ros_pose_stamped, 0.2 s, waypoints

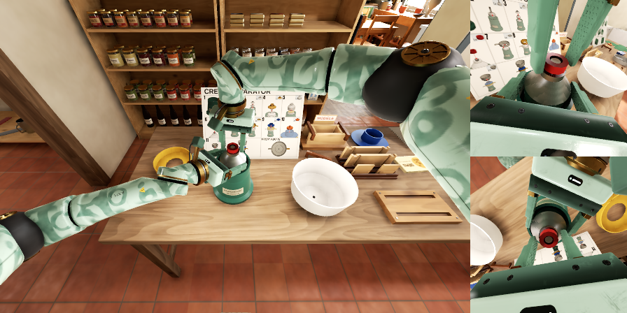R 545 8 219, 0 0 -100, 21 98 0, 47. L 543 10 166, 66 -68 -32, -72 -70 0, 85. Base. Head 0 46. Camera 153 0 578, 70 0 -72, 0 -100 0
right_pose: {position: {x: 0.5446, y: 0.0080, z: 0.2192}, orientation: {x: -0.106, y: -0.994, z: 0.002, w: 0.001}}
right_gripper: {position: 0.0471}
left_pose: {position: {x: 0.5429, y: 0.0097, z: 0.1664}, orientation: {x: 0.748, y: -0.316, z: 0.538, w: 0.225}}
left_gripper: {position: 0.0854}
base: {forward: 0.0000, left: 0.0000, turn_left: 0.000}
head: {pan: 0.001, tilt: 0.801}

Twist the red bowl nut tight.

right_pose: {position: {x: 0.5450, y: 0.0081, z: 0.2193}, orientation: {x: -0.112, y: -0.994, z: 0.001, w: 0.000}}
right_gripper: {position: 0.0050}
left_pose: {position: {x: 0.5433, y: 0.0100, z: 0.1663}, orientation: {x: 0.749, y: -0.315, z: 0.537, w: 0.226}}
left_gripper: {position: 0.0755}
base: {forward: -0.0007, left: 0.0000, turn_left: 0.000}
head: {pan: -0.002, tilt: 0.807}
